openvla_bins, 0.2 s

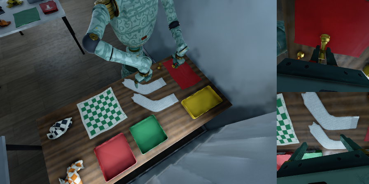R 35 -72 901, 0 42 91, 78 -57 26, 110. L 331 -238 1128, -1 43 90, 51 78 -37, 22. Base. Camera 1005, 0 -42 -91

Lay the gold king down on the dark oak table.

128 128 128 128 128 128 255 132 127 129 141 147 120 33 128 128 128
